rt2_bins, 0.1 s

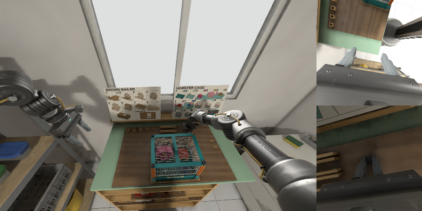R 717 -278 876, 41 -1 -91, 0 -100 1, 17. L 459 326 1191, 0 -31 -95, -100 0 0, 70. Base. Camera 136 -5 1620, 78 -4 -63, -6 -100 0

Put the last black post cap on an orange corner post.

0 128 128 131 128 128 128 255 128 128 128 128 128 128 93 128 128 128
